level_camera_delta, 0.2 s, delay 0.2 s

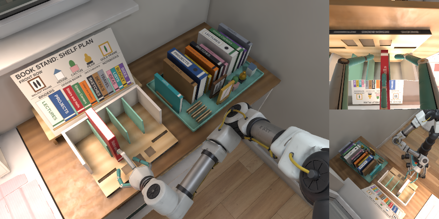R -158 918 323, -50 62 60, -86 -39 -32, 73, tips 0 -43 200, 37 22 199, -37 21 199. Base. Camera 1007, 0 85 52, 100 0 0

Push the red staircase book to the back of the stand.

R482499520500500500503i500500500m496502501 B500500500
